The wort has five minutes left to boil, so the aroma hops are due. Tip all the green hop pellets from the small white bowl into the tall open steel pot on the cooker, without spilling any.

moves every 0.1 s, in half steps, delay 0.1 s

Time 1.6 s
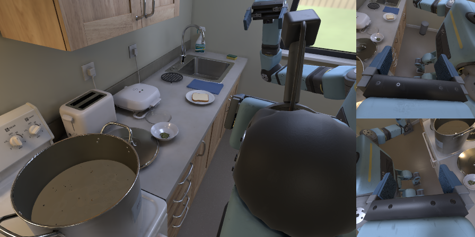C535 R565530430460547421416517552094e618597500 L535540313537535586591503459094e507617240

hold
R496506501502500499500
R492518502504500501500
R483538505509500502500
R472560510515498500495
R462580513519498501500
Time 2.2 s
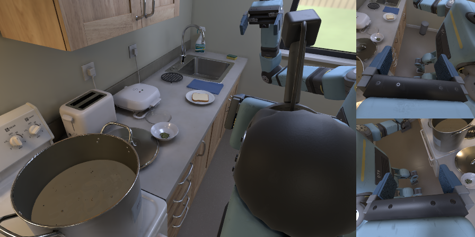C535 R562537431460551424416514553089e619599499 L535540313537535586591503459094e507617240

R456592514521498502495
R454598515523498502500
R453598517525498501494
R453598517525500501500
R452600515523500502493e511532489
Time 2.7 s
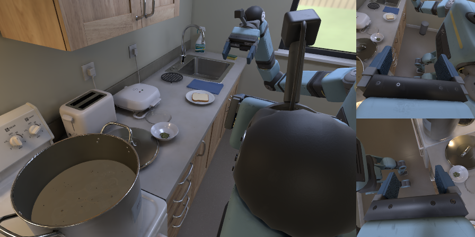C535 R550563435461566435415501552078e624608498 L535540313537535586591503459094e507617240

R452600515523498502500e507532488
R452598515525498501492e508526490
R453598517525498501500
R453598517525498501493
R453598517524500504500
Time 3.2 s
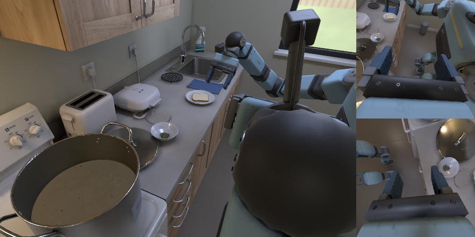C535 R536591439462578451414488549056e626615495 L535540313537535586591503459094e507617240

R453596517524500504494
R453596517523498502500
R452598515523498502495
R453598517526500503500
R451596520526500503496e487524483
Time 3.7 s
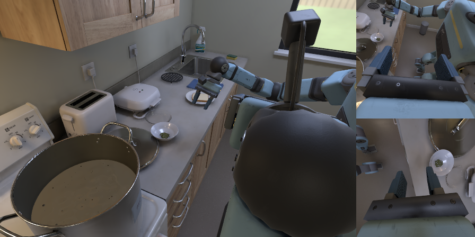C535 R523619444461587470413476543045e626621492 L535540313537535586591503459094e507617240

R451594518523498502500e484524480
R453596517523498502500e484522480
R457590518522500504500
R461580517519500503500
R470558512515500502500
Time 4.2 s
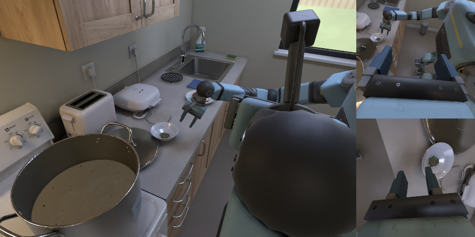C535 R511645449459591489413465535041e622627486 L535540313537535586591503459094e507617240

R481536507511500501500
R488516503
R496504501
R500500500501500502500
hold
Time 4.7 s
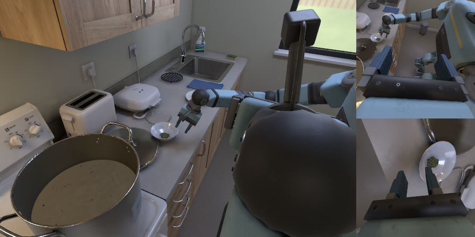C535 R507653451459591495413463532041e619628484 L535540313537535586591503459094e507617240

hold
R498504507
R495514514502502499494
R494530524510504499500
R489548534523508500489
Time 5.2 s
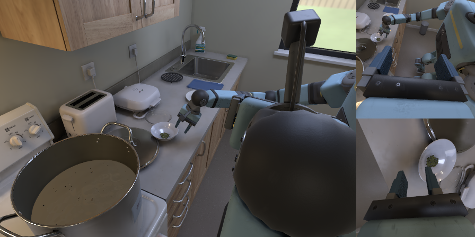C535 R506655453459591497413462532038e620628484 L535540313537535586591503459094e507617240

R484556533525510501500
R479554522519508501500
R480548516513504501500
R484540511
R489528505
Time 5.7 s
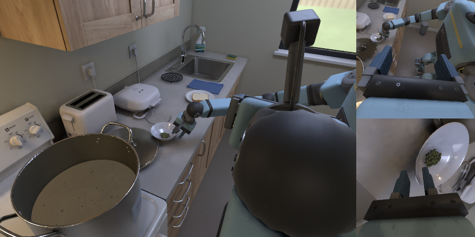C535 R501669460459590515415456531030e617630481 L535540313537535586591503459094e507617240

R492518502500502500497
R496508501
R500502500500500500500
R500500500500500500473
hold
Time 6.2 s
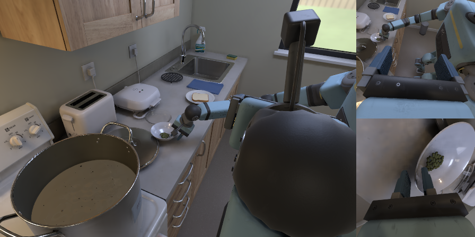C535 R500672460459590515416456531017e616632480 L535540313537535586591503459094e507617240

hold
hold
hold
hold
R502506499
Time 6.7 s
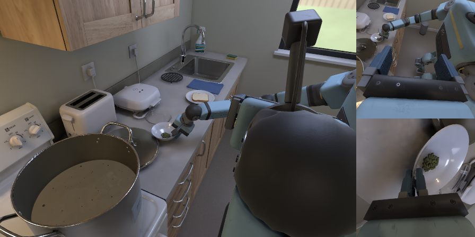C535 R500671460457589516417454531007e616631480 L535540313537535586591503459094e507617240

R502498499
R504478499
R504456499e493490506
R497424497
R496398493
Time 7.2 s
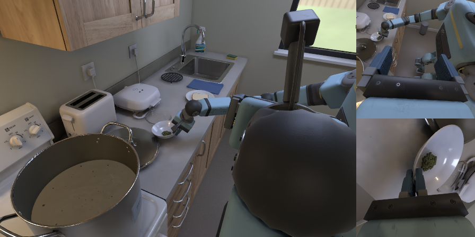C535 R500664460459590515416457531006e615630481 L535540313537535586591503459094e507617240

R497390488501498502500
R496394485
R493396481500498500500
R489396476e462468498
R487398468500498500500e457470493
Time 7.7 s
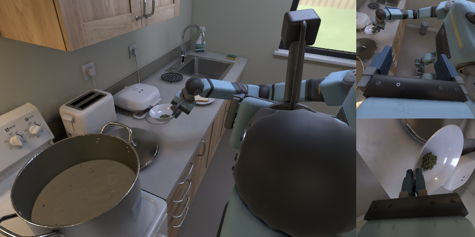C535 R499634456459590515415456530006e608620485 L535540313537535586591503459094e507617240

R486400462500496500500e452466490
R484404457501496502500
R482408449501496502500
R479414439500496500500
R475420430500496500500e437450476
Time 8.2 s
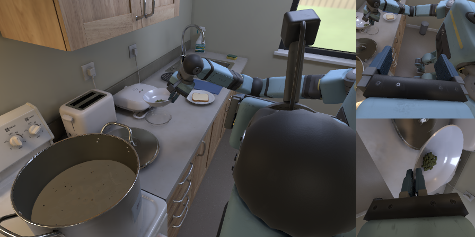C535 R494608444458590513414456527006e595611481 L535540313537535586591503459094e507617240

R472432423501494502500e439440475
R471440419e439444467
R470448413500496500500e440440464
R466458408498494501500e443446458
R465466404497494503500e446466446
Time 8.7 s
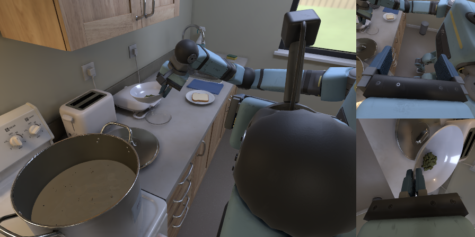C535 R486591421458590512413457524006e577595473 L535540313537535586591503459094e507617240

R465476402495496504500e447482436
R464482400492496502500
R464486400490496503500
R466492397486496504500
R466496397485498504500e463502425
